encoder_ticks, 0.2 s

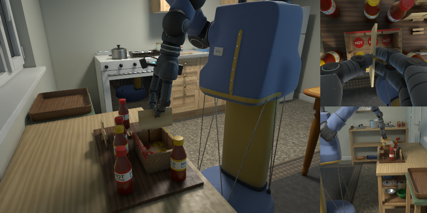R joints 132 -3 -123 103 -59 26 -55, 710 124 193, 17 -15 -97, -43 -90 6, 0, tips 0 -11 176, 15 10 178, -15 9 178. Torso joints 588. Base. Camera 1108 639 443, -58 -74 -35, -78 63 -3
3550,2012,644,3215,1376,2343,1424,0,0,-11,176,15,10,178,-15,9,178,588,0,0,2048

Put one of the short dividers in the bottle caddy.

3547,2002,636,3220,1404,2321,1389,0,0,6,167,15,-4,172,-15,-4,171,588,0,0,2048
